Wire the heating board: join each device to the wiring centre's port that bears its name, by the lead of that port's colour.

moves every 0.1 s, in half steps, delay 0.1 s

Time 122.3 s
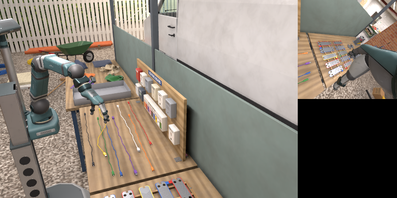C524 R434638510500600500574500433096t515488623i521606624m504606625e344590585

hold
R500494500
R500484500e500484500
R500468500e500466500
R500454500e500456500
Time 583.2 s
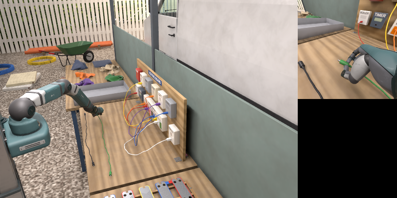C524 R385734698466583544579500561002t518534606i519558607m506545562e365629596

R478428489489506514500
R463406482486508517500i501494497
R452408474484508519500t501505498i501493497
R446412464482510519500t501507497i501492496
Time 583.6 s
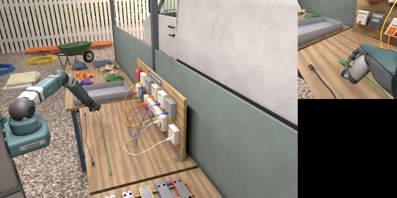C524 R379719695460582540581512557002t518534606i518558607m506545562e363615595

R446418454482512519500t501508496i502491495
R453420443481516521500t501509495i502490494
R461426434481520521500t501510495i502489494
R477436426483524521500
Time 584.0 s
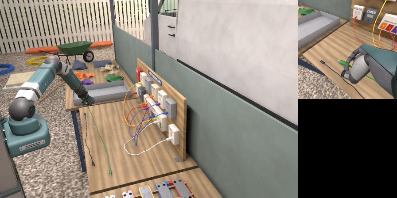C524 R369702685452581534583530546002t518534605i518557607m506545562e359593590

R493448419484526519500t502511495i502488493
R512460417486528517500
R527472420488532516500
R543482421491534514500
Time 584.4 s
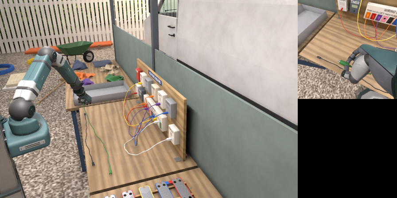C524 R369692668449577537586545525001t517534606i518557608m506545562e357577581

R555490424493534513500
R563498427494534511500
R570504431496536511500
R577508435498536510500t502509496i502490494
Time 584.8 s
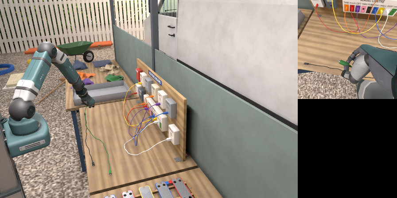C524 R381691653452575546585553501001t517534606i519557608m506545562e362569573

R581510436498536508500t502508497i502491495
R585514438501536506500t502507498i502492496
R588516441501536506500t501506498i501493496
R592520444501536506500t501504498i500494497
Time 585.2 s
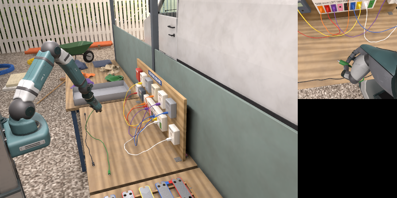C524 R398693640462572558579558479002t518534606i519557608m506545562e369567569

R596522445503536505500t501505498
R597522447503536503500
R597522449503534503500
R598524451503534503500t501507497i501492496
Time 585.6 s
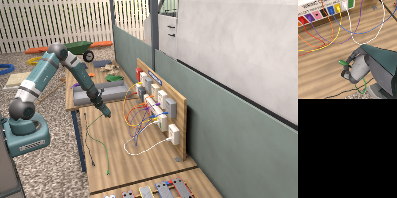C524 R420698629478569569567562459002t518534606i518557608m506545562e381571565

R600524454503532503500t502508496i502491495
R599524458504530501500t502509496i502490495
R599524460506530501500t502511495i502489494
R598526462506530501500i502488493
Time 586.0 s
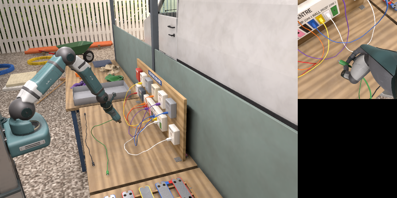C524 R439703622491567573557564448002t518534606i519557608m506545562e389575563

R600526462506528501500t502512495
R601526466506526499500
R603526469506526499500t502512494
R602526473506524499500
